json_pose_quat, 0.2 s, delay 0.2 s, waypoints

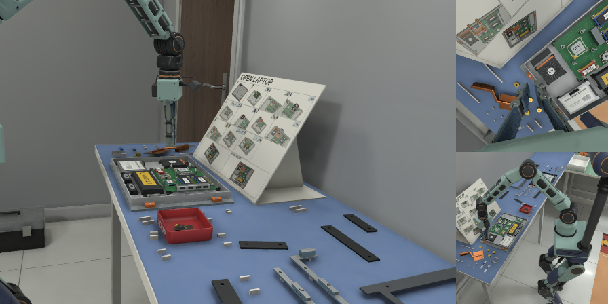R 582 34 68, 6 2 -100, -67 -74 -5, 16. Base. Camera -89 -987 329, 65 73 -23, 76 -65 7
{"arm": {"position": [0.582, 0.034, 0.068], "rotation": [0.019, -0.933, 0.358, -0.027], "gripper": 0.016}, "base": [0.000, 0.000, 0.000]}

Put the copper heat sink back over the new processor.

{"arm": {"position": [0.612, 0.123, 0.066], "rotation": [-0.037, -0.997, 0.054, -0.035]}}
